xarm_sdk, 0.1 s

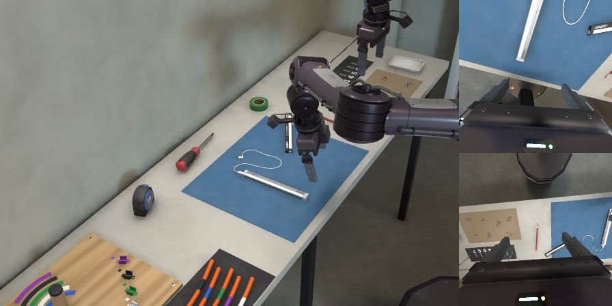R 498 -121 243, 0 0 -100, 0 100 0, 110. L 486 201 109, -13 -21 -97, 30 -94 16, 110. Camera -34 1266 1038, 48 -63 -61, -82 -58 -4
right.set_servo_cartesian([497.6, -121.0, 243.4, -179.9, -0.1, 180.0])
right.set_gripper_position(850)
left.set_servo_cartesian([486.5, 201.4, 109.1, 170.7, 10.7, 16.1])
left.set_gripper_position(850)

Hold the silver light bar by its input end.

right.set_servo_cartesian([497.4, -121.2, 242.4, -179.9, -0.1, 180.0])
left.set_servo_cartesian([496.4, 212.3, 115.7, 174.5, 7.2, 9.2])
